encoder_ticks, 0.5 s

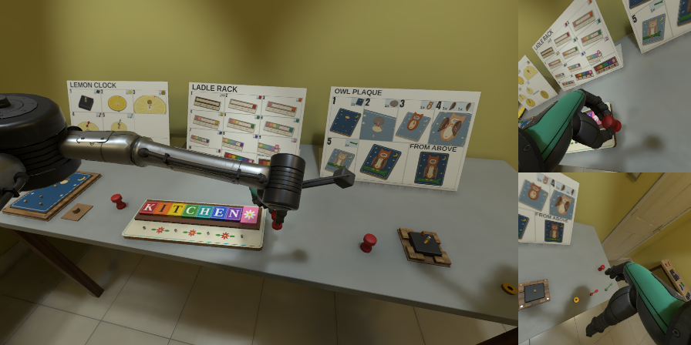R joints 115 90 -85 126 -114 101 -106, 421 -412 270, -1 0 -100, 69 -72 -1, 96, tips 15 -12 123, 21 106 124, 4 106 125, -13 107 122, -28 104 102. L joints 103 32 -103 118 53 -90 110, 470 51 104, 0 -1 -100, -94 -35 0, 19, tips 15 -30 124, 24 -64 125, 6 -63 124, -10 -41 58, -22 -40 53. Torso joints 232. Base. Head 11 32. Camera 149 17 494, 75 17 -63, 20 -98 -3
3359,3076,1077,3480,752,3192,844,96,15,-12,123,21,106,124,4,106,125,-13,107,122,-28,104,102,3220,2408,871,3389,2654,1029,3304,19,15,-30,124,24,-64,125,6,-63,124,-10,-41,58,-22,-40,53,232,0,0,2048,2178,2407

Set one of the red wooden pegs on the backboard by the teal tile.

3357,3076,1075,3481,750,3191,846,96,15,-12,123,21,106,124,4,106,125,-13,107,122,-28,104,102,3238,2649,847,3507,2653,975,3352,4,16,-44,119,23,-56,123,5,-57,123,-10,-41,57,-22,-42,51,234,0,0,2048,2179,2406
